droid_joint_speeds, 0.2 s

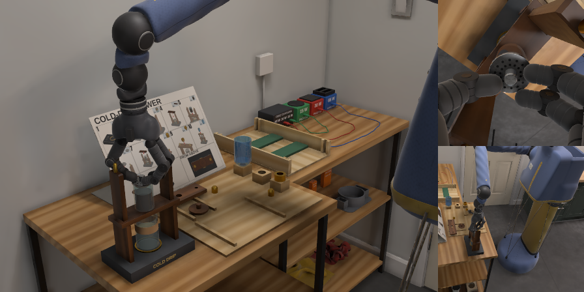R joints 101 -9 -114 80 -67 16 -32, 724 275 996, -1 -1 -100, -85 -53 2, 17, tips 0 -21 158, 15 22 160, -15 16 159. Torso joints 807. Camera -163 981 1560, 62 -68 -39, -75 -66 -2

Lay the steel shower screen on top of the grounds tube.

[0.04, 0.00, 0.03, 0.01, -0.02, 0.03, 0.00, 0.79, 0.000, -0.011, 0.000, 0.000, 0.002, 0.000, 0.000, 0.006, 0.002, 0.001]
